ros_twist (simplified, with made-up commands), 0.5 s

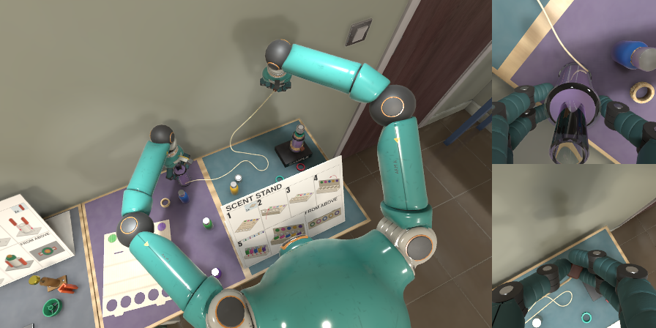R 653 -163 338, 39 -21 -90, -43 -90 3, 2, tips 0 -12 145, 12 3 144, -12 11 147. L 615 252 93, -1 1 -100, -67 74 1, 40, tips 0 30 145, 12 -28 146, -12 -28 147. Base. Camera 51 173 1022, 46 -16 -87, -38 -92 -3

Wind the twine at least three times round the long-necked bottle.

right_twist: {linear: {x: 0.012, y: -0.135, z: 0.166}, angular: {x: -0.01, y: -0.29, z: -0.17}}
right_gripper: {position: 0.000}
right_thumb: {thumb_x: 0.000, thumb_y: 0.000, thumb_z: 0.000}
right_index: {index_x: 0.000, index_y: 0.000, index_z: 0.000}
right_middle: {middle_x: 0.000, middle_y: 0.000, middle_z: 0.000}
left_twist: {linear: {x: 0.000, y: 0.000, z: 0.000}, angular: {x: 0.00, y: 0.00, z: 0.00}}
left_gripper: {position: 0.026}
left_thumb: {thumb_x: 0.000, thumb_y: 0.000, thumb_z: 0.000}
left_index: {index_x: 0.000, index_y: 0.000, index_z: 0.000}
left_middle: {middle_x: 0.000, middle_y: 0.000, middle_z: 0.000}
cmd_vel: {linear: {x: 0.000, y: 0.000}, angular: {z: 0.000}}
